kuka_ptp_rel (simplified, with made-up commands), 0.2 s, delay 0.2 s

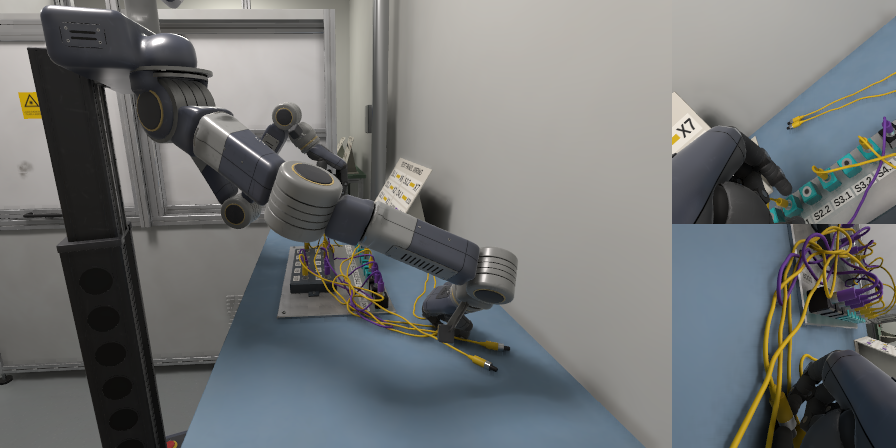R joints 51 65 -91 23 -54 81 22, 544 -397 -2, 47 17 -86, -33 94 1, 2, tips 18 35 105, 18 60 106, 7 43 69, -10 40 62, -21 40 55. L joints -30 34 -4 112 -7 -109 10, 440 -10 220, 0 0 -100, -94 34 0, 10, tips 15 -29 124, 15 -64 125, 6 -43 74, -10 -40 66, -22 -39 60. Torso joints 670. Base. Camera 100 -929 405, 34 90 -26, 93 -36 -1

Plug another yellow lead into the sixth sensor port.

R: PTP_REL {A1 1.83, A2 0.79, A3 -0.38, A4 3.48, A5 -0.34, A6 -0.39, A7 1.96}
R: GRIP(0.0)
R: SET_index({index_x 0.0, index_y -1.0, index_z -0.6})
R: SET_middle({middle_x 0.0, middle_y 0.0, middle_z -1.9})
R: SET_little({little_x -0.3, little_y 0.1, little_z -1.5})
L: PTP_REL {A1 0.01, A2 -0.09, A3 0.00, A4 0.23, A5 0.00, A6 -0.10, A7 -0.02}
L: GRIP(9.7)
